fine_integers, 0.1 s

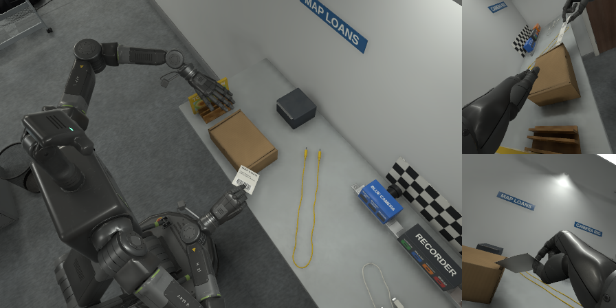R 422 -190 127, 85 23 -48, 52 -18 83, 0, tips 16 41 122, 17 55 123, 6 45 62, -10 43 56, -22 41 51. L 531 182 111, 7 -20 -98, -35 91 -21, 30, tips 56 -104 74, 27 -144 97, 4 -154 102, -18 -144 97, -40 -122 87. Base. Camera 232 -599 1185, 19 45 -87, 82 -56 -10
42221,-19009,12662,17039,16213,12307,0,1588,4089,12150,1655,5502,12268,627,4499,6218,-1012,4291,5599,-2181,4149,5109,53080,18249,11126,-5587,30388,-3212,2973,5602,-10396,7412,2666,-14381,9695,448,-15357,10214,-1768,-14440,9731,-3983,-12177,8683,0,0,0

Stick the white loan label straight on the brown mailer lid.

42749,-19023,13475,17042,16217,12301,2,1584,4251,12145,1640,5297,12241,622,4514,6232,-1043,4258,5615,-2117,4071,5125,53081,18245,11123,-5586,30389,-3200,2953,5590,-10404,7408,2675,-14365,9653,435,-15298,10275,-1766,-14443,9726,-4029,-12332,8466,10,6,0
